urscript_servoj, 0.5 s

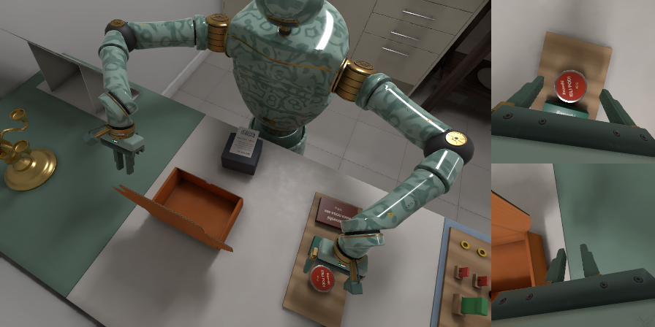R joints 119 50 -97 97 103 -84 71, 654 -268 129, 47 3 -88, 5 -100 -1, 26. L joints 127 57 -118 90 108 -73 60, 643 387 74, 37 4 -93, 10 -99 0, 100. Torso joints 181. Base. Camera 792 211 803, -42 -21 -88, -47 88 1
servoj([2.0736, 0.8782, -1.7005, 1.6957, 1.7962, -1.4689, 1.2366]) # right
rq_move(194) # right
servoj([2.2205, 0.9993, -2.0661, 1.5663, 1.8819, -1.2746, 1.0393]) # left
rq_move(23) # left
set_torso([0.181])
set_base([0.000, 0.000, 0.0000])

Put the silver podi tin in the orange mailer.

servoj([2.0762, 0.8788, -1.7002, 1.6976, 1.7977, -1.4714, 1.2384]) # right
servoj([2.1632, 0.9873, -2.1141, 1.5612, 1.8119, -1.1616, 1.0310]) # left
rq_move(104) # left
set_torso([0.180])
